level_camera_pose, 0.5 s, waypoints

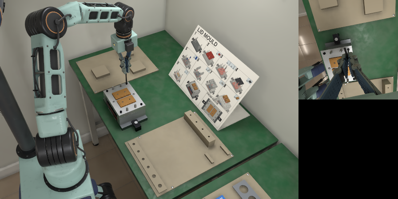R -95 885 1014, -1 100 -1, 83 1 56, 4. Base. Camera 1059, 1 73 68, 100 -1 0
R476721503499600499583501556004 B500500500

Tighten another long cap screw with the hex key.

R476721503500600499598500519000
